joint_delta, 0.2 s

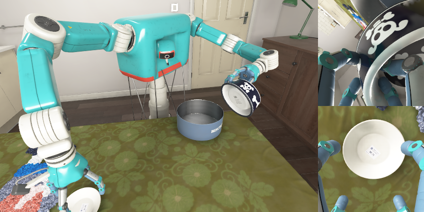R joints 70 99 -104 71 -62 59 27, 346 -704 832, 0 -1 -100, -66 76 -1, 100, tips 0 -57 124, 56 0 123, 0 56 124, -57 0 124. L joints 69 19 -54 53 -47 73 95, 491 -66 927, -39 -86 -32, 14 29 -95, 31, tips 0 18 120, 27 0 123, 0 -26 124, -22 0 122. Torso joints 393. Camera 693 -745 1235, -58 63 -52, 76 65 -7

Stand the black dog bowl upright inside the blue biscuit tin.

R553526525563450561552486t500505500i489500500m500489500r510500500 L530498486493481536466485t500482489i464500478m500538475r533500477
